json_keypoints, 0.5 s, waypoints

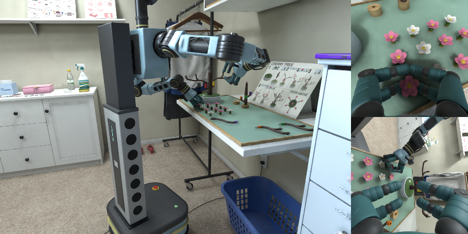R 400 -246 1031, -11 90 -42, 23 44 87, 24, tips 19 -20 109, 19 20 109, -19 21 109, -19 -21 109. L 372 -108 839, 51 -49 -71, -69 -72 -1, 0, tips 19 7 108, 19 -7 108, -19 -12 109, -19 12 109. Base. Camera -526 -1061 1168, 56 78 -29, 80 -59 -3
{"right": {"points": [413.4, -354.1, 1082.2, 395.4, -255.8, 1012.3, 405.5, -236.6, 1050.4], "thumb": [18.6, -20.2, 109.4], "index": [18.6, 19.8, 108.7], "middle": [-18.6, 20.5, 109.2], "ring": [-18.6, -20.6, 108.7]}, "left": {"points": [311.0, -49.8, 924.2, 365.3, -115.3, 838.9, 379.2, -100.9, 839.0], "thumb": [18.6, 7.2, 108.3], "index": [18.6, -7.1, 108.1], "middle": [-18.6, -12.0, 108.9], "ring": [-18.6, 11.8, 108.8]}, "base": [0.0, 0.0, 0.000]}

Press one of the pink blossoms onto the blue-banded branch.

{"right": {"points": [413.4, -354.3, 1082.2, 395.3, -256.1, 1012.0, 405.6, -236.7, 1050.6], "thumb": [18.6, -20.1, 109.5], "index": [18.6, 19.9, 108.6], "middle": [-18.6, 20.4, 109.3], "ring": [-18.6, -20.4, 108.6]}, "left": {"points": [313.9, -49.7, 950.4, 368.3, -115.2, 865.2, 382.1, -100.7, 865.3], "thumb": [18.5, 7.5, 108.5], "index": [18.6, -6.7, 108.0], "middle": [-18.6, -9.4, 107.7], "ring": [-18.6, 9.3, 107.5]}, "base": [0.0, -0.1, 0.000]}
